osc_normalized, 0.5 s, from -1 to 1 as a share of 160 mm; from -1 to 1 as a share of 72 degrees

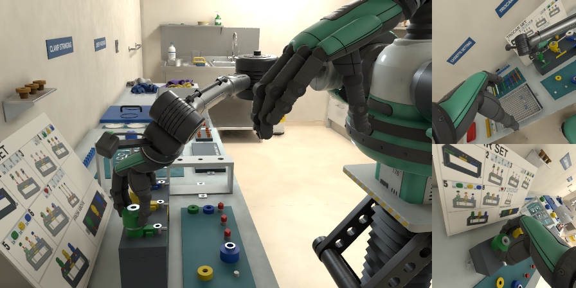R 554 77 158, 1 1 -100, 62 -79 0, 35, tips 14 22 124, 24 72 125, 6 72 125, -10 43 58, -22 41 53. L 324 276 378, 0 0 -100, -100 0 0, 96, tips 15 12 123, 21 -106 124, 4 -106 125, -13 -107 122, -28 -104 102. Base. Camera 476 653 483, -11 -94 -32, -99 11 2

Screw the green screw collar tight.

[-0.003, -0.001, -0.003, -0.002, 0.003, -0.007, 0.57, 0.001, -0.026, 0.006, 0.000, 0.000, 0.000, 0.001, 0.007, 0.006, -0.006, 0.002, -0.010, 0.000, 0.000, 0.000, 0.000, 0.000, 0.000, 0.000, 0.000, 0.000, -1.00, 0.000, 0.000, 0.000, 0.000, 0.000, 0.000, 0.000, 0.000, 0.000, 0.000, 0.000, 0.000, 0.000, 0.000, 0.000, 0.000, 0.000, 0.000]
